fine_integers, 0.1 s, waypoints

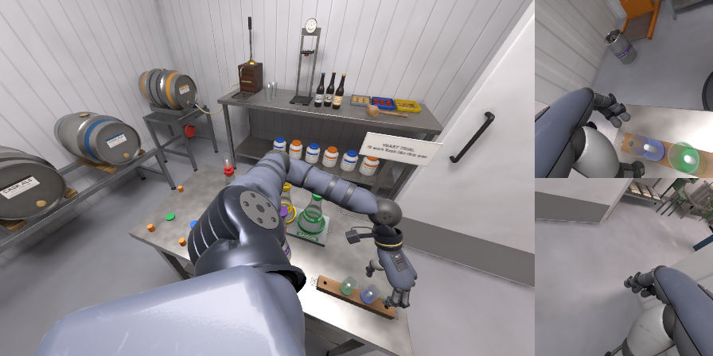R 499 -239 341, 0 0 -100, 100 0 0, 96, tips 15 -12 123, 21 106 124, 4 106 125, -13 107 122, -28 104 102. L 420 169 140, 0 1 -100, -6 100 1, 53, tips 15 -12 124, 24 -81 125, 7 -80 125, -10 -40 66, -21 -39 60. Head 75 41. Camera 73 81 694, 20 73 -66, 96 -27 0
49888,-23940,34125,-22215,-22213,3,9600,1495,-1202,12307,2111,10564,12424,395,10632,12533,-1254,10667,12163,-2814,10435,10223,41970,16890,14021,927,-31398,-95,5333,1522,-1244,12433,2381,-8115,12548,679,-8039,12530,-969,-3983,6619,-2110,-3867,5978,13006,7148

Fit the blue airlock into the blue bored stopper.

49886,-23966,34117,-22312,-22112,3,9600,1492,-1200,12307,2112,10562,12425,393,10631,12533,-1256,10666,12164,-2815,10434,10224,41935,16899,12672,1102,-31418,-70,5316,1526,-1299,12433,2386,-8133,12550,683,-8033,12534,-974,-3978,6607,-2084,-3861,5984,12988,7152
